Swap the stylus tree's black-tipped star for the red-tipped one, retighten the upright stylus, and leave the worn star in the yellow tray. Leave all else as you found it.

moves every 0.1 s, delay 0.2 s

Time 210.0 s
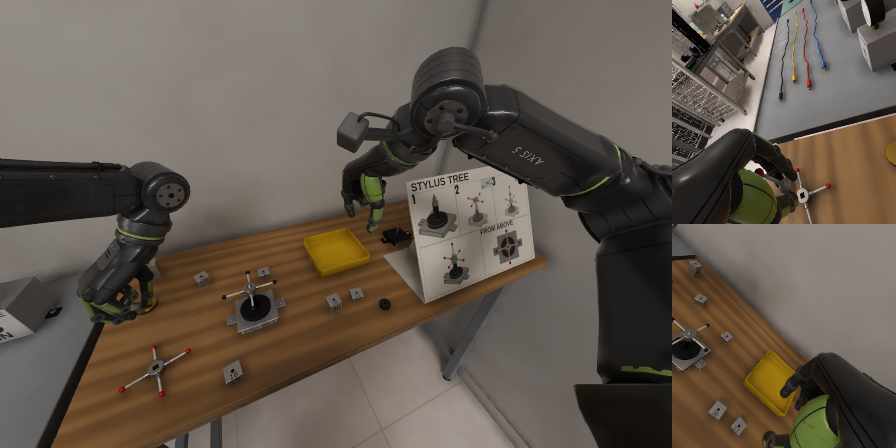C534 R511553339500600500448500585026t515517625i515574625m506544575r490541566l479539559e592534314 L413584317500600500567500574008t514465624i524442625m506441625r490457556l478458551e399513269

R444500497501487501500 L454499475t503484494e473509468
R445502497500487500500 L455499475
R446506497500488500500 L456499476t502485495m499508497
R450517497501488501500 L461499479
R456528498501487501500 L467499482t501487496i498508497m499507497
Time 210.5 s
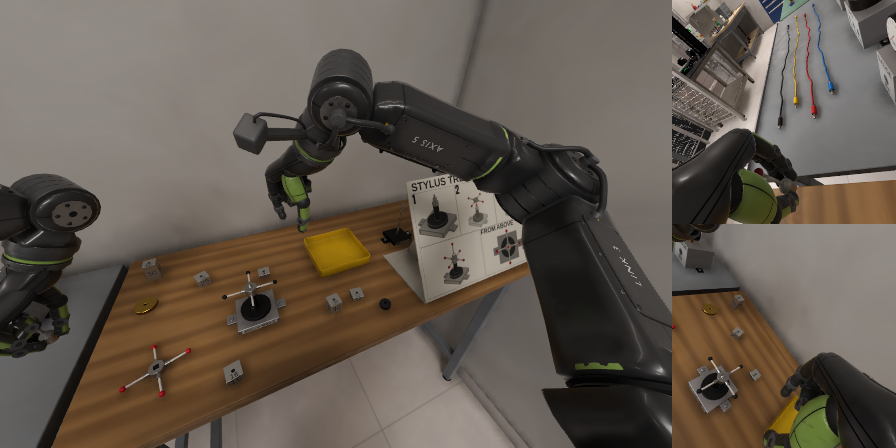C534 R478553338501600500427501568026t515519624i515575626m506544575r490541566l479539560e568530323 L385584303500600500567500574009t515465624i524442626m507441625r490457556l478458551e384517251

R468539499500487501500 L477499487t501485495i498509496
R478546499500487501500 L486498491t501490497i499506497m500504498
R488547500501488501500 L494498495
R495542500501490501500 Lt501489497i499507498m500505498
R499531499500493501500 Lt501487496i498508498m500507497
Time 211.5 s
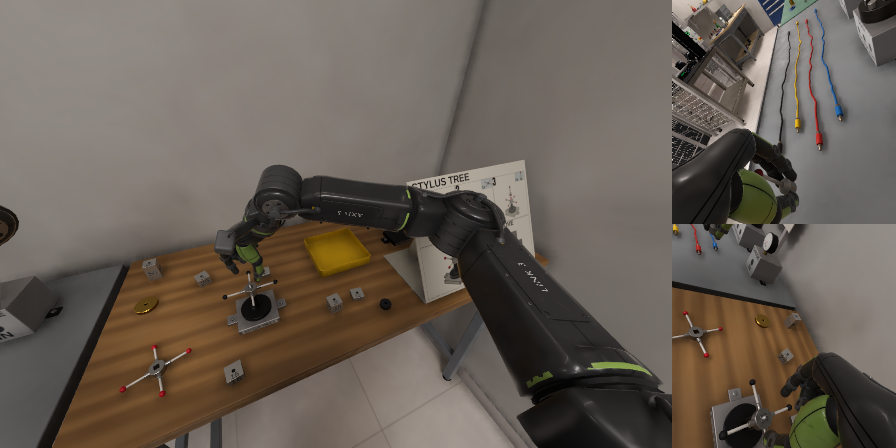C534 R454585337500600500407500537026t515519624i515575626m506544575r490541566l479539560e552550329 L368585294500600500567500574009t515466624i523442625m506441625r490457556l478458551e377521239

hold
Lt501488496
R502498499 L503498500
R503498499
L503498500
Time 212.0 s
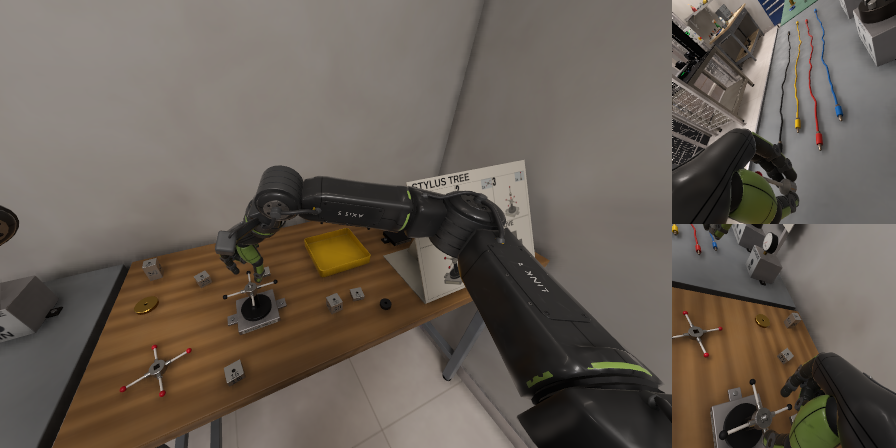C534 R454585337500600500407500537026t515519624i515575626m506544575r490541566l479539560e552550329 L369585294500600500567500574009t514466624i524442625m506441625r490457556l478458551e377521239

hold
hold
hold
R500506499t500502500i500499500
R500515498500499500500
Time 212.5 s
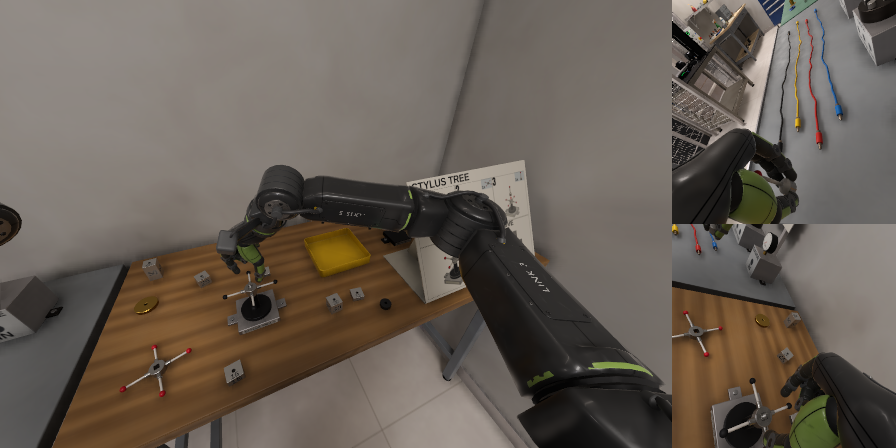C534 R454585337500600500407500537026t515519624i515575626m506544575r490541566l479539560e553550329 L369584295500600500567500574009t514466624i524442625m506441625r490457556l478458551e377521240

R500519498
R500518499500499500500i500499500
R501515499
R501511499
R502506499
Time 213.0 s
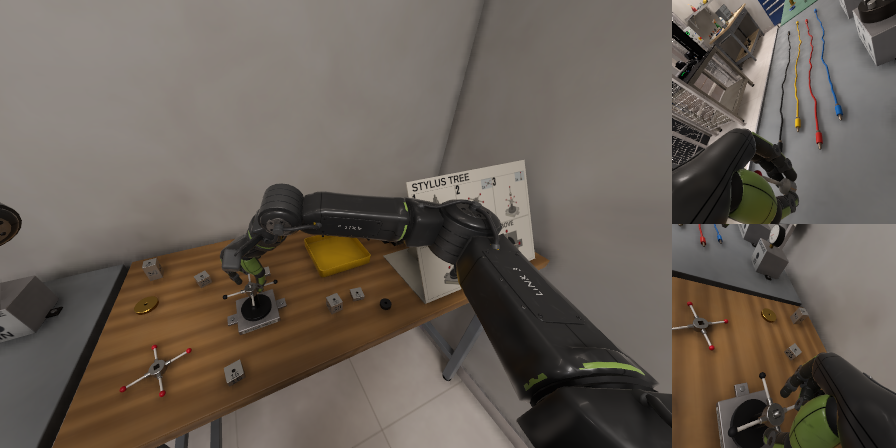C534 R454594337500600500407500536023t516520624i515574626m506544575r490541566l479539560e552554329 L369584295500600500567500574009t514466624i524442625m506441625r490457556l478458551e377521240

hold
R501499500
Rt500505500i500494500
hold
Ri500494500
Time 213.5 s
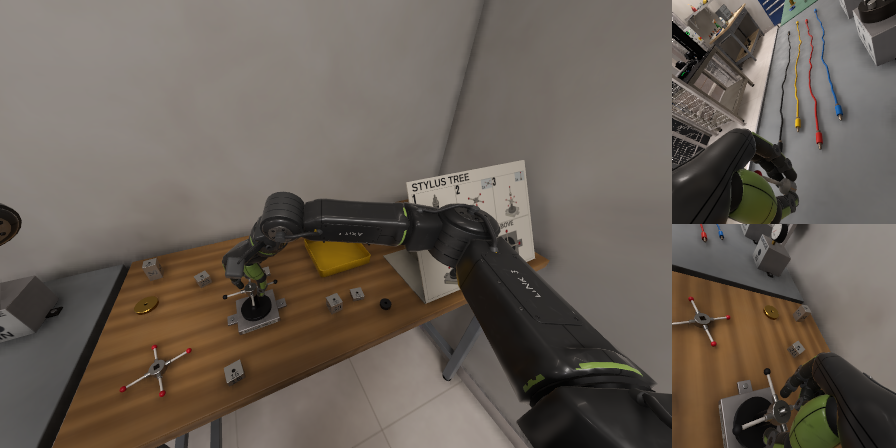C534 R454596337500600500407500536023t516520624i515574626m506544575r490541566l479539560e553555329 L369584295500600500567500574009t514466624i524442625m506441625r490457556l478458551e377521240

Rt499504500i500494500
Rt499504500i500494500
Ri500494500
Rt500501500i500497499
Rt501507498i501492497m500500498r500500499l500500499
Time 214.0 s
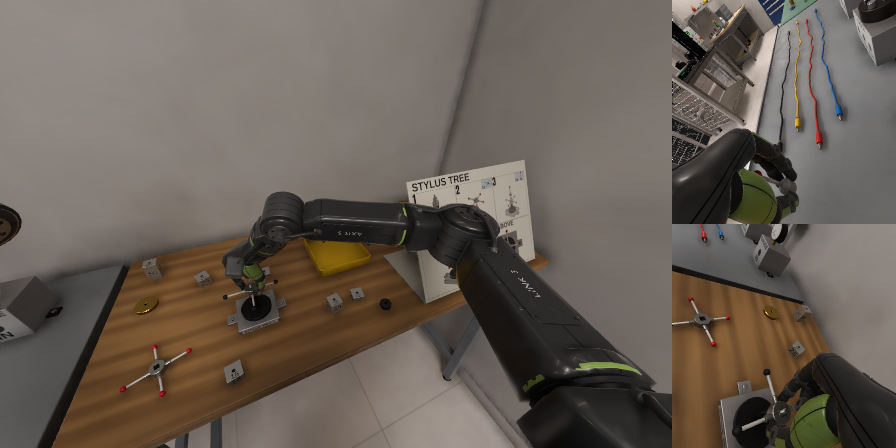C534 R454596337500600500407500536012t515527625i515565626m506544575r490541566l479539560e553555329 L369584295500600500567500574009t514466624i524442625m506441625r490457556l478458551e377521240

Rt501513496i502486495m500500497r500500497l500500497
Rt501516496i502484495l501500497
Rt501515496m500500497r500500497
Rm500500497r500500497l501501497
Ri503484495m500500497
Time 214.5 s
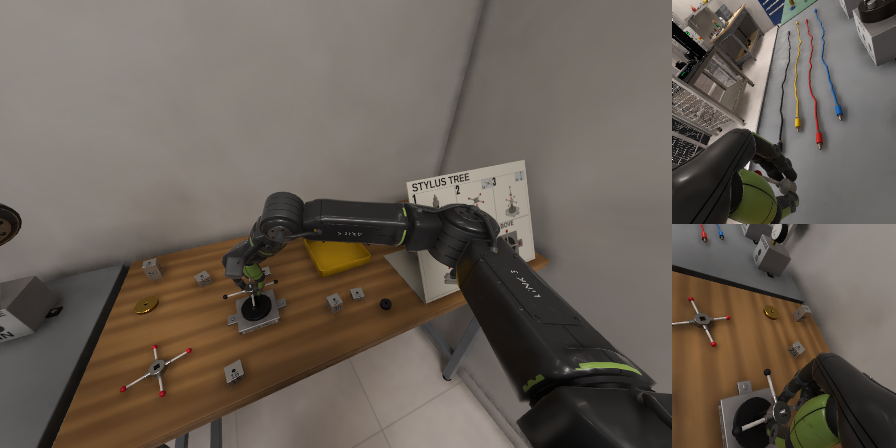C534 R454596337500600500407500536010t515528624i515563625m506544572r490541563l479539557e553555329 L369584295500600500567500574009t514466624i524442625m506441625r490457556l478458551e377521240

Rm500500497r500500497
Rm500500497r500500497l500500498
R502498499
R502494499m500500497r500501497l500500498
R501489499
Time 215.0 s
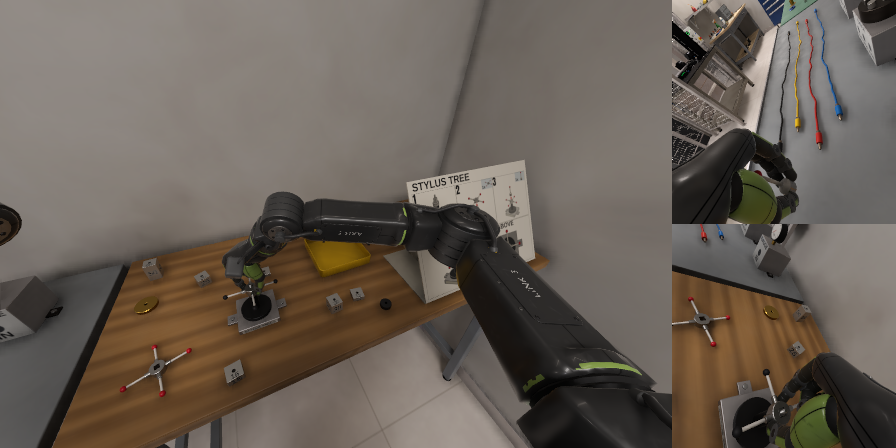C534 R454596337500600500407500536010t515528624i516563625m506544567r490540559l479540553e553555329 L369584295500600500567500574009t514466624i524442625m506441625r490457556l478458551e377521240

R501485499m500500497l500501499
R502484500
R506481505500504500500m500501498r499501499l500501499
R512479511500509500500
R519483518500513500500
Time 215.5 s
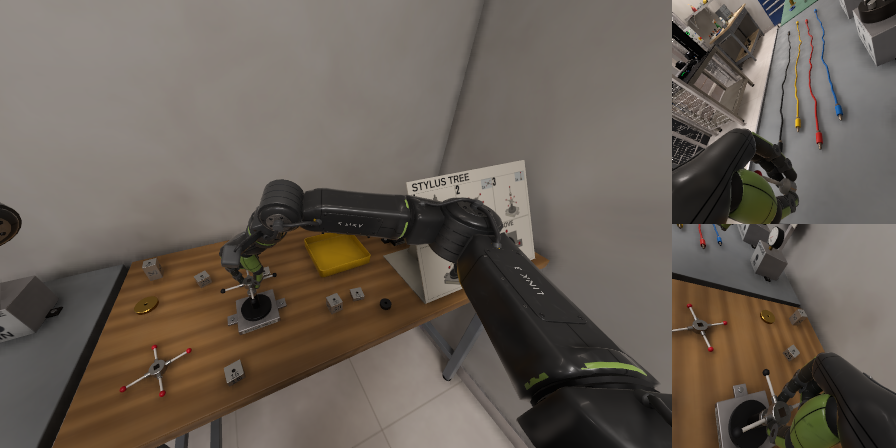C534 R454590337500600500407500537010t515528624i516563625m507544564r491541557l479541552e552553329 L369584295500600500567500574009t514466624i524442625m506441625r490457556l478458551e377521240

R524489525500516500500
R527493529500518500500
R527495529500518500500
R527497528501517500500
R527499528501517500500 Lt501487496m500506497
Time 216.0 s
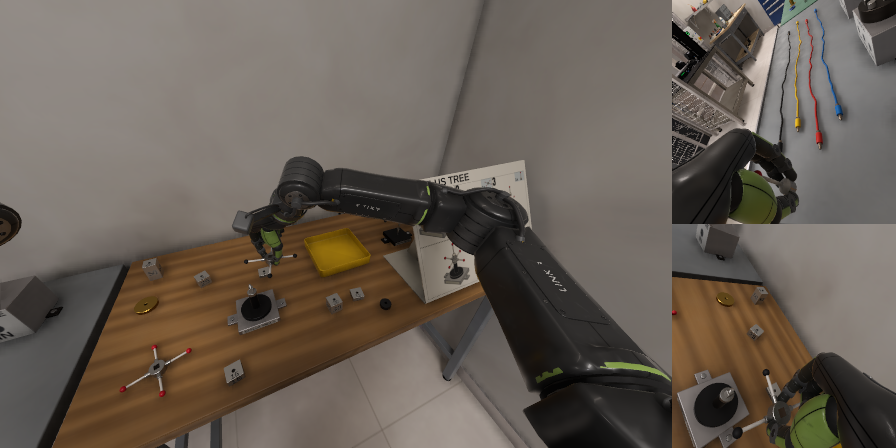C534 R464584348500600500419500558011t515528624i516563625m507545563r490542556l478541551e559548328 L369584295500600500567500574009t514466624i524442625m506441625r490457556l478458551e377521240

R527499529500518500500
R527499529500518500500
R527498529500518500500
R527499528500518499500 Li498508498
R527500528501517499500
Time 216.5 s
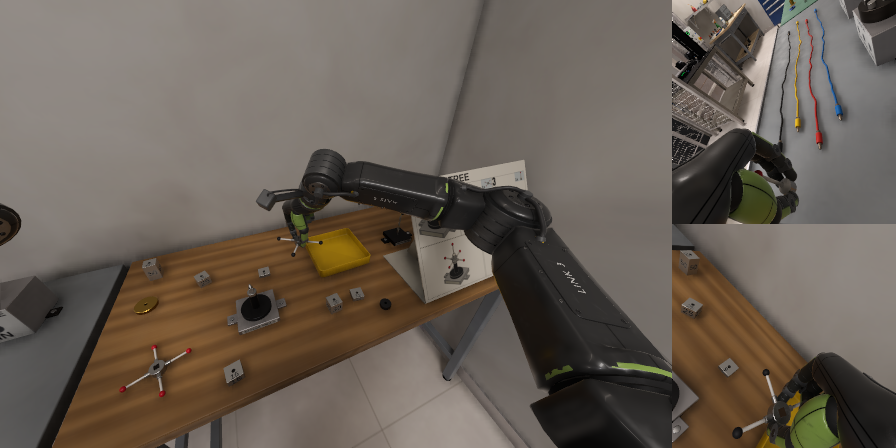C534 R479584365500600500445500583011t515528624i516563625m507545563r490542556l478541551e566547327 L369584295500600500567500574009t514466624i524442625m506441625r490457556l478458551e377521240

R527502528501517500500 Li498508497
R527505528500518500500t502515496r500501500l500501500
R526510527500518500500
R523517524501518500500
R520523520501518500500
